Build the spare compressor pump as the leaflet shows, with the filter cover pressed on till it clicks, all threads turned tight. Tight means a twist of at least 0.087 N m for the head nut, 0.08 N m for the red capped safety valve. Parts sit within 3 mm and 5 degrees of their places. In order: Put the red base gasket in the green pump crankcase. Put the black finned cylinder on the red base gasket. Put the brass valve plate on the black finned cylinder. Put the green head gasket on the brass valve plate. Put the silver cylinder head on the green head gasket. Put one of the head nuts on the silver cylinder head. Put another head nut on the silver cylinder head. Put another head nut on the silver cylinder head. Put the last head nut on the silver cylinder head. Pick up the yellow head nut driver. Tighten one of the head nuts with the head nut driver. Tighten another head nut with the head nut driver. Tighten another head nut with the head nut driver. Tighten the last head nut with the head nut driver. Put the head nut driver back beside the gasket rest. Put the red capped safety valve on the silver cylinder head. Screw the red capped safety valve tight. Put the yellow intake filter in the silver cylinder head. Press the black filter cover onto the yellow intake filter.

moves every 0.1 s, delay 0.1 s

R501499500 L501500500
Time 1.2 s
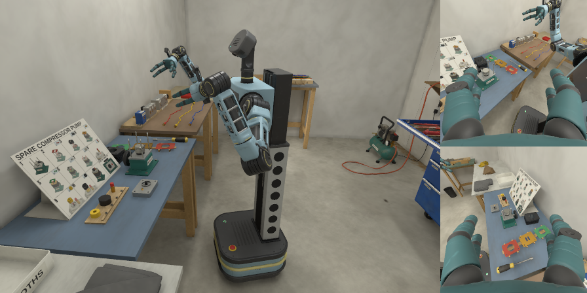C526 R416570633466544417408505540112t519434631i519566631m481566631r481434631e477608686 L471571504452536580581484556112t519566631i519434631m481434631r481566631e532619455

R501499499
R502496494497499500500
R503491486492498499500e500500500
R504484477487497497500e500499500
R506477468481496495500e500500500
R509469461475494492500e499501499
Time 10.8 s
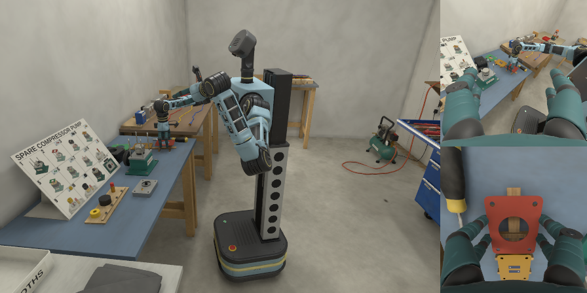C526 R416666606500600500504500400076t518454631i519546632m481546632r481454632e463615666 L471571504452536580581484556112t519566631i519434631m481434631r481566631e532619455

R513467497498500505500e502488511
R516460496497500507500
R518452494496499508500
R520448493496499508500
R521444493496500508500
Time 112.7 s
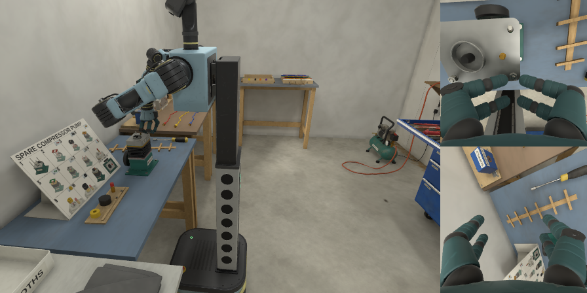C526 R392595623466593514583537458093t518445631i519555631m481555631r481445631e473548660 L411633554501600500517500598016t519516608i519484609m481486608r481514608e398581479

Lt500501501
hold
L501499499
hold
L501496498
L501491497501500501500
L500487494503500503500
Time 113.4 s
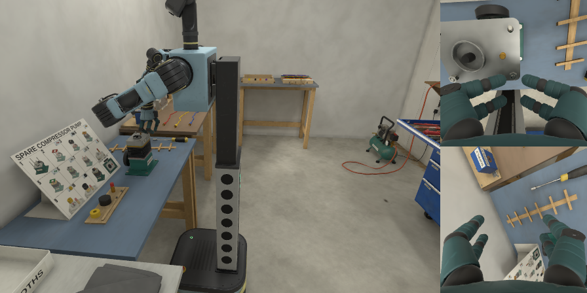C526 R392595623466593514583537458093t518445631i519555631m481555631r481445631e473548660 L411632554501600500517499598019t519518609i519482609m481482609r481518609e398580479

L500485490507499505500
L498485483510498507500
L497485475513497509500
L495486464512497508500
L493488451508497505500
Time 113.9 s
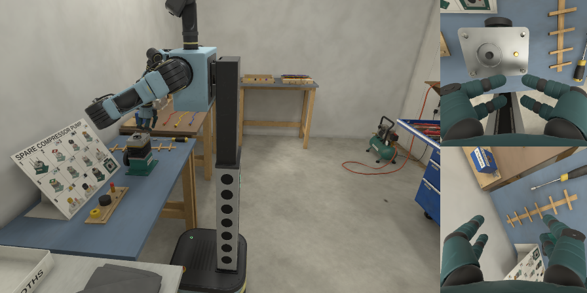C526 R392595623466593514583537458093t518445631i519555631m481555631r481445631e473548660 L410625548490599514515488598019t519518609i519482609m481482609r481518609e397579469

L490491442501497501500
L488495438495497497500
L487500437491498495500
L488506437490498493500
L488514438490498493500
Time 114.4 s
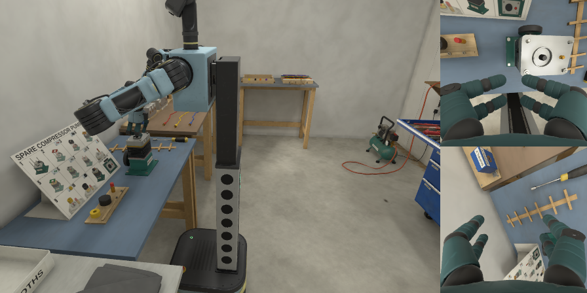C526 R392595623466593514583537458093t518445631i519555631m481555631r481445631e473548660 L405623522490599513511489599019t519518609i519482609m481482609r481518609e403573442

L489523441491498494500
L490532444493498495500
L491538449495498497500
L492544453496498498500
L492548457
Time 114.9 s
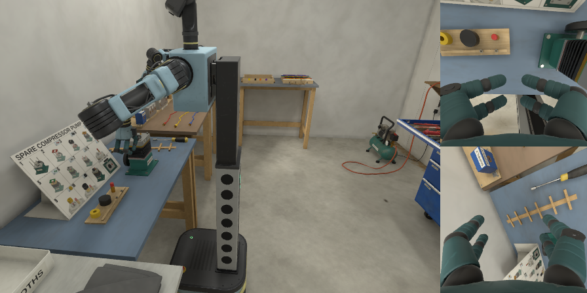C526 R392595623466593514583537458093t518445631i519555631m481555631r481445631e473548660 L400635497498600502508498600019t519518609i519482609m481482609r481518609e416568423

L493550460499499499500
L493550461
L494548464499499500500
L494543467
L496536474
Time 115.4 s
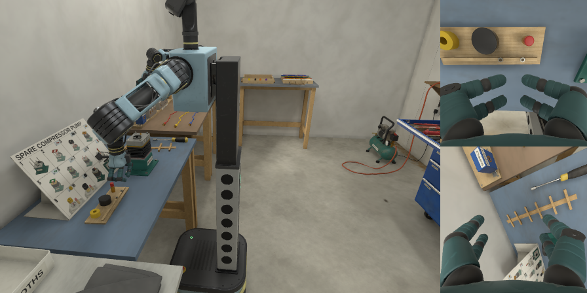C526 R392595623466593514583537458093t518445631i519555631m481555631r481445631e473548660 L397656481500600500506500600019t519518609i519482609m481482609r481518609e425569417

L498528482500499500500
L499520490
L500512496
L500507499
L501504500
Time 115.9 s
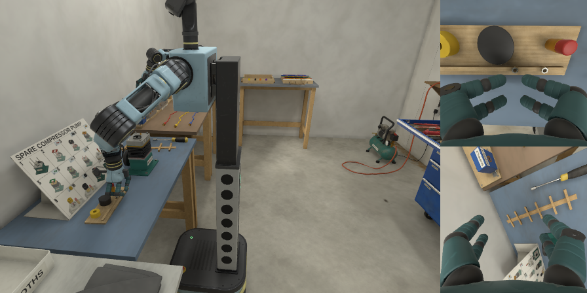C526 R392595623466593514583537458093t518445631i519555631m481555631r481445631e473548660 L395669473501600500505500600019t519518609i519482609m481482609r481518609e427572417

L501503500
hold
L501501500
hold
hold
L501500499
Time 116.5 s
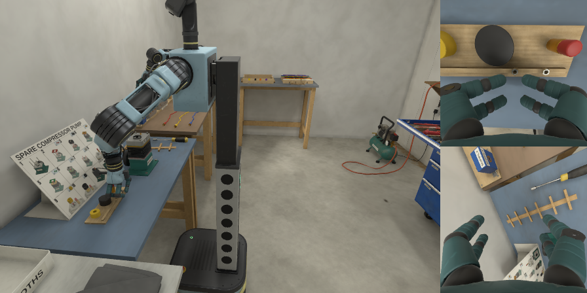C526 R392595623466593514583537458093t518445631i519555631m481555631r481445631e473548660 L395670473500600500505500600019t519518609i519482609m481482609r481518609e426572418

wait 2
L500506501
L500512501500500501500
L500513501
L500510501
L501506500
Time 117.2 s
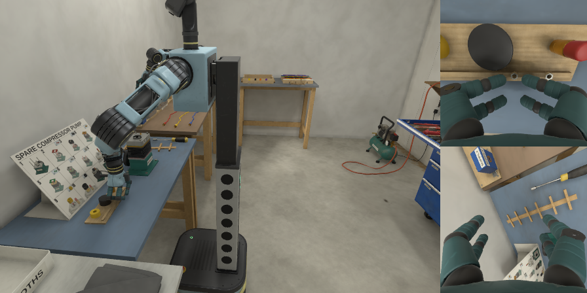C526 R392595623466593514583537458093t518445631i519555631m481555631r481445631e473548660 L395674473500600500505500600019t519518609i519482609m481482609r481518609e426574419

hold
hold
Lt500495500i500505500m500505500r500495500
hold
Lt500495500m500505500r500495500
Lt500495500i500504500m500505500r500495500
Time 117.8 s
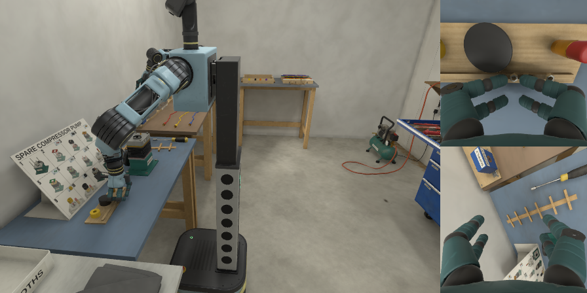C526 R392595623466593514583537458093t518445631i519555631m481555631r481445631e473548660 L395675474499600500505500600012t519514609i519486609m481485609r481515609e426575419

Lt500496501i500504501m500505500r500495500
Lt500496501i500504501m500505500r500495500
Lt500501500i500499500m500505500r500495500
Lm500505500r500495500
Lt500498499i500503499m500501499r500499499
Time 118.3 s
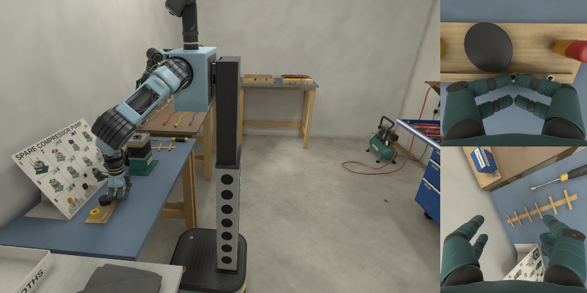C526 R393595623466593514583537458093t518445631i519555631m481555631r481445631e473548660 L395675474499600500505500600004t519509609i519489609m481492609r481508609e426575419

Lt500496499i500505498m500502497r500498497
Lt500496499
L500498500i500504498
L501495500
L500492500
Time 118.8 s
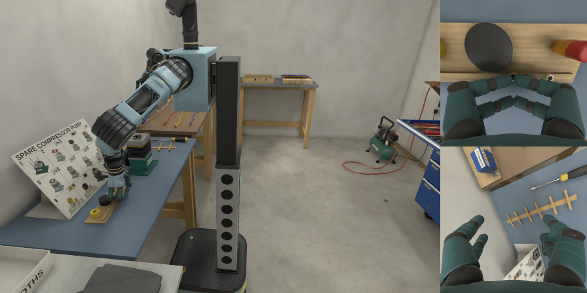C526 R393595623466593514583537458093t518445631i519555631m481555631r481445631e473548660 L395674474499600500505500600001t519508608i519491608m481494608r481507608e426575419

L501490499t500498499m500502499r500498499
L501492499
hold
hold
hold
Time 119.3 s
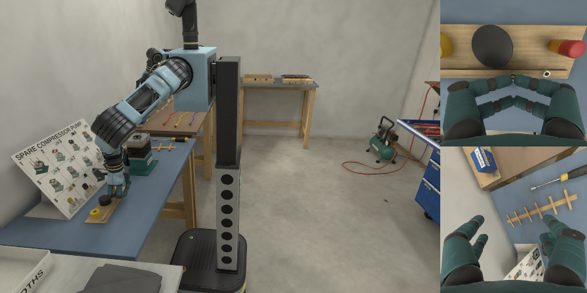C526 R392595623466593514583537458093t518445631i519555631m481555631r481445631e473548660 L395671473500600500505500600001t519508609i519491608m481494608r481507608e426573418

L500494507500505500500
L499487516500510500500
L499479526500516500500e486498508
L499474533500521500500
L498468540500526500500
L498463546500529500500
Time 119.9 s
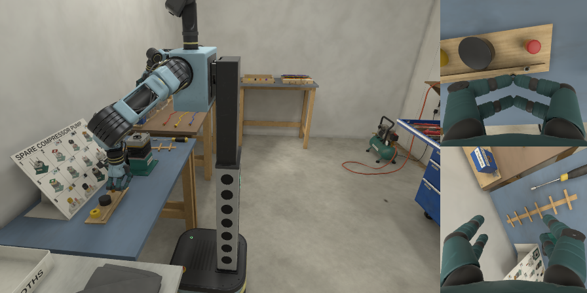C526 R392595623466593514583537458093t518445631i519555631m481555631r481445631e473548660 L395666480500600500519500598001t519508609i519491608m481494608r481507608e422573420

L498459550500532500500
L498458552500533499500
L497457552500533499500
L497457553500532500500
L498459550500530500500
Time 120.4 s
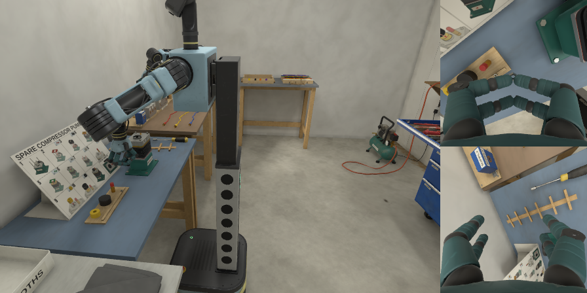C526 R392595623466593514583537458093t518445631i519555631m481555631r481445631e473548660 L393647504500600500566500576001t519508609i519491608m481494608r481506608e410573432

L498462547500527500500
L499467540500523500500
L499473533500519500500
L499480525501515500500
L500487518501511499500
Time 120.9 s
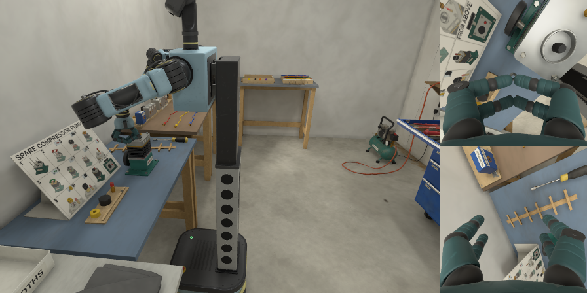C526 R392595623466593514583537458093t518445631i519555631m481555631r481445631e473548660 L392631524500600499590501543001t519508609i519491608m481494608r481506608e398570448

L500494510
L501500504
L501503500
L501504499
hold
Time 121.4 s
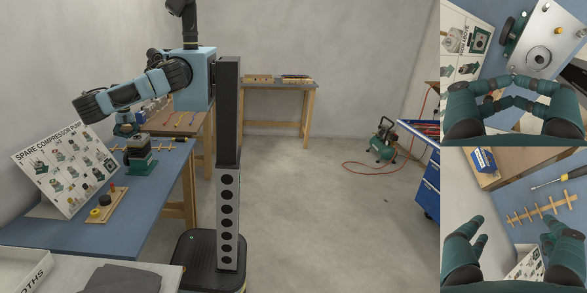C526 R392595623466593514583537458093t518445631i519555631m481555631r481445631e473548660 L391628529501600500594499534001t519508609i519491608m481494608r481506608e396569453

L501502499500500501500
hold
L501501498
hold
hold
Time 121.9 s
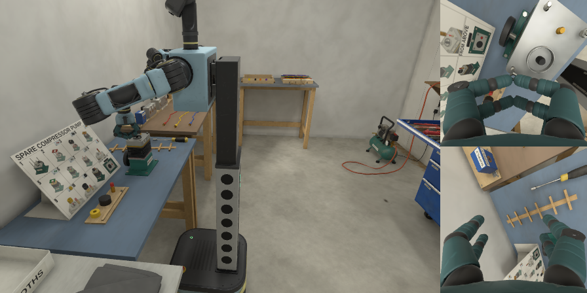C526 R392595623466593514583537458093t518445631i519555631m481555631r481445631e473548660 L391629529500600500594500534001t519508609i519491608m481494608r481507608e396569453

hold
L499503501
L499506503
L499507503
L500505501
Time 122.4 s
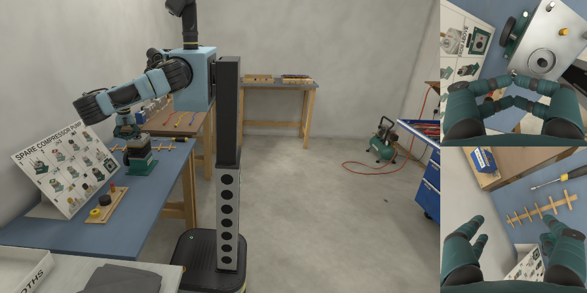C526 R392595623466593514583537458093t518445631i519555631m481555631r481445631e473548660 L391630530500600500594500534001t519508609i519491608m481494608r481506608e396570454

L500504500
L501503499501500500500
hold
hold
hold
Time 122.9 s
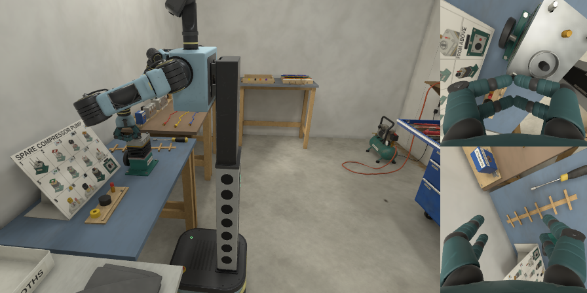C526 R392595623466593514583537458093t518445631i519555631m481555631r481445631e473548660 L391632530500600500594500534001t519508609i519491608m481494608r481507608e396571454

Li500502500
Lt500499500i500501500m500501500r500499500
Lt500501500i500499500m500499500r500501500
Lt500504500i500497499m500497500r500503500
Lt500506500i500494500m500495500r500505500
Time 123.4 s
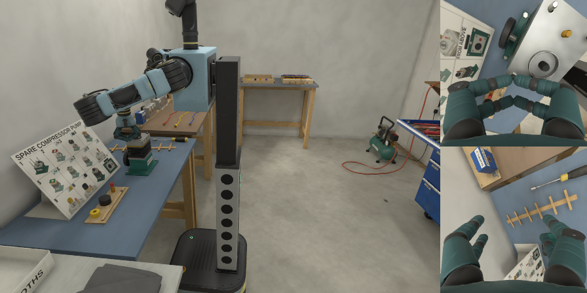C526 R392595623466593514583537458093t518445631i519555631m481555631r481445631e473548660 L391632530500600500594500534001t519508609i519490609m481493608r481507608e396571454

Lt500509500i500493500m500490500r500510500
Li500494500
hold
Lm500497501r500503501
hold
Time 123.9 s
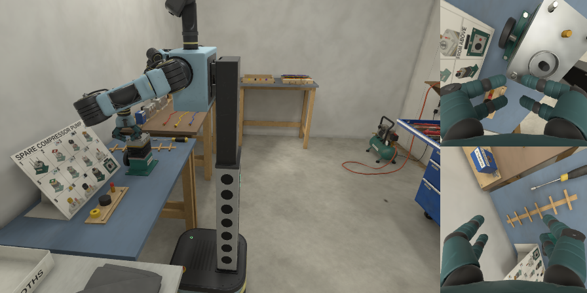C526 R392595623466593514583537458093t518445631i519555631m481555631r481445631e473548660 L391632530500600500594500534019t519518609i519482609m481482609r481518609e396571454

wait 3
L501499499
L501498499
L501493499500498500500
L501490499500494500500
L500491499500485500500
L501495496501476501500
L503503483502466502500
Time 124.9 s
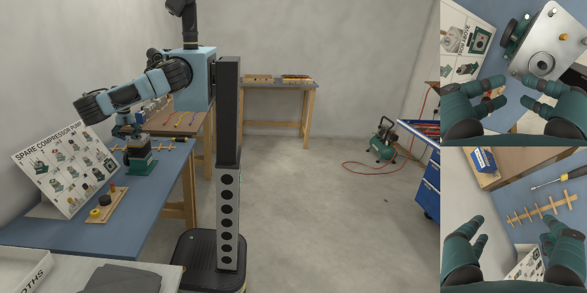C526 R392595623466593514583537458093t518445631i519555631m481555631r481445631e473548660 L391630530500600500591500541019t519518609i519482609m481482609r481518609e396570454

L505510467503460504500
L507519448504460504500
L509526437504464504500
L509536435502468502500
L508543439501470500500
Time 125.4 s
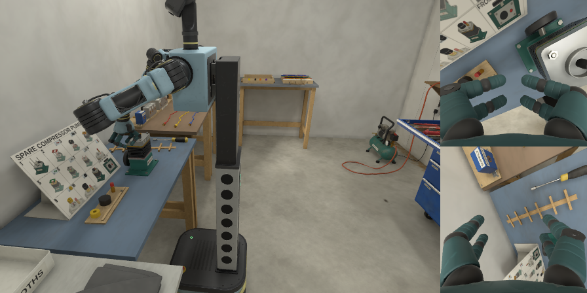C526 R392595623466593514583537458093t518445631i519555631m481555631r481445631e473548660 L392635515494600504555500584019t519518609i519482609m481482609r481518609e405572437

L507550447500473497500
L506553454499476495500
L505550463498480495500
L504544470498484496500
L503534479498489497500
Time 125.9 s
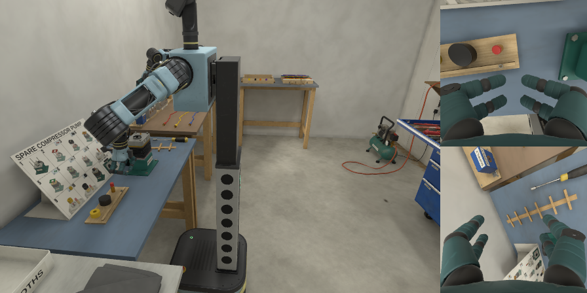C526 R392595623466593514583537458093t518445631i519555631m481555631r481445631e473548660 L395657492497600502516499599019t519518609i519482609m481482609r481518609e419574423

L502526486499493498500
L502517494e498503503
L501510497
L501505499
L501503500
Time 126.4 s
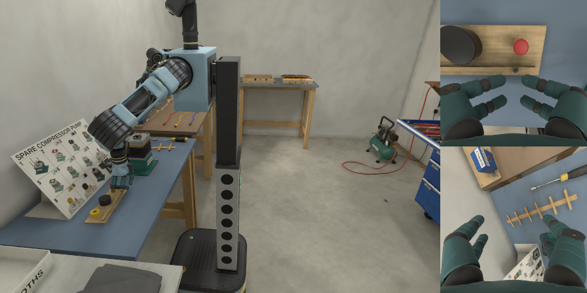C526 R392595623466593514583537458093t518445631i519555631m481555631r481445631e473548660 L396669485500600500505500600019t519518609i519482609m481482609r481518609e421576423

L501502500
hold
L501501500
hold
hold
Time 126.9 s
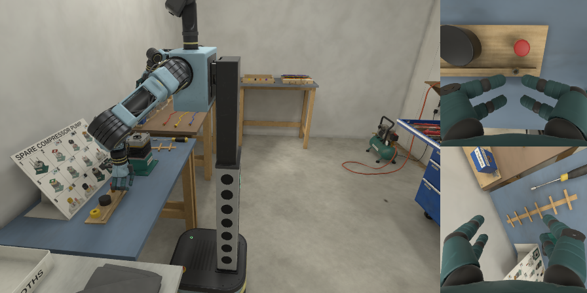C526 R392595623466593514583537458093t518445631i519555631m481555631r481445631e473548660 L396670485500600500506500600019t519518609i519482609m481482609r481518609e421577424

hold
L500506501500499501500
L500512502
L500514502
L500511501
L501506500
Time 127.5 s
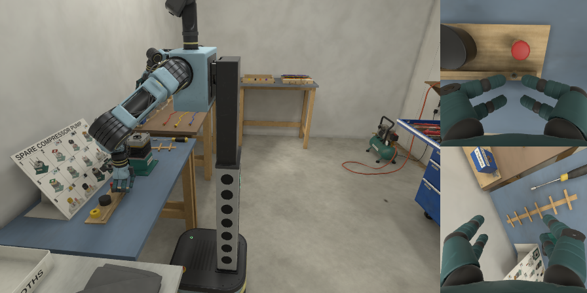C526 R392595623466593514583537458093t518445631i519555631m481555631r481445631e473548660 L396673486500600500505500600019t519518609i519482609m481482609r481518609e420579425

L501502499500500500500
Lt500501501i500500501
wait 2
Lt500496501i500504501m500505500r500495500
hold
Lt500495500i500505500m500505500r500495500
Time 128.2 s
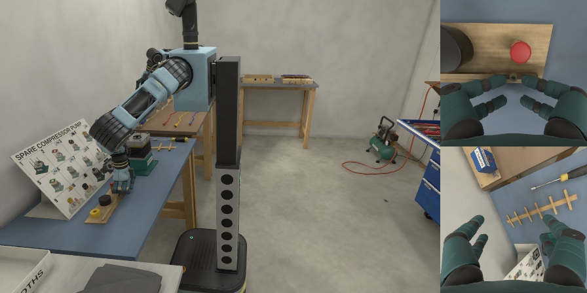C526 R392595623466593514583537458093t518445631i519555631m481555631r481445631e473548660 L396675486500600500505500600018t519517609i519483609m481483609r481517609e420579426

Lt500495500i500505500m500505500r500495500
Lt500495500i500505500m500505500r500495500
Lt500495501i500505501m500505500r500495500
Lt500501501i500499501m500505500r500495500
Lt500502500m500505500r500495500
